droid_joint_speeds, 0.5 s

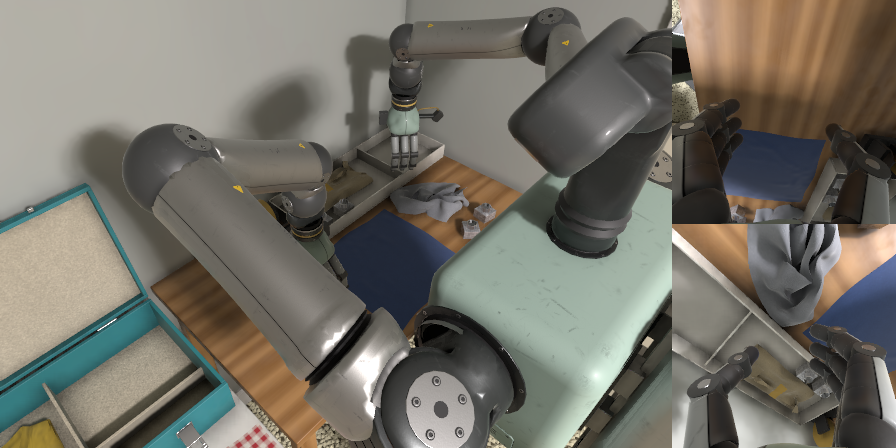R joints 110 45 -123 75 -75 18 -21, 600 -394 145, 0 0 -100, -77 64 0, 59, tips 0 -39 145, 23 38 146, 0 38 146, -23 38 146. L joints 116 9 -125 107 -54 16 11, 469 32 116, 0 0 -100, 100 10 0, 99, tips 0 59 145, 23 -57 147, 0 -57 147, -23 -58 147. Torso joints 702. Base. Camera -32 426 886, 53 -49 -69, -70 -72 -3

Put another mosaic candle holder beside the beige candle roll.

[0.01, 0.00, 0.00, 0.02, 0.00, -0.01, 0.01, 0.53, 0.000, 0.000, 0.000, 0.000, 0.000, 0.000, 0.000, 0.000, 0.000, 0.000, 0.000, 0.000, 0.00, 0.01, 0.00, 0.01, 0.00, -0.01, 0.00, 0.21, 0.000, 0.000, 0.000, 0.000, 0.000, 0.000, 0.000, 0.000, 0.000, 0.000, 0.000, 0.000, 0.000, -0.036, 0.040, 0.000]
